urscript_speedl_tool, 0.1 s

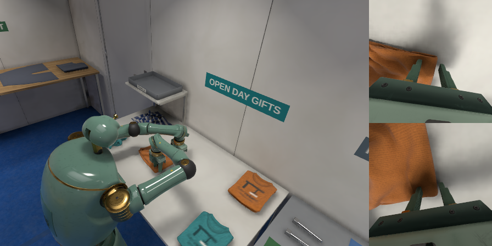R -112 970 924, 1 100 1, 64 0 -77, 42. L 13 968 1026, 0 100 0, 65 0 -76, 43. Base. Camera 997, 3 56 83, 100 -5 0

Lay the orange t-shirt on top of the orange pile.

speedl(in_tool([0.000, 0.000, 0.000, 0.00, 0.00, 0.00]), a=5) # right
rq_move(157) # right
speedl(in_tool([0.000, 0.002, 0.013, 0.00, 0.00, 0.00]), a=5) # left
rq_move(155) # left
set_base([0.000, 0.000, 0.00])
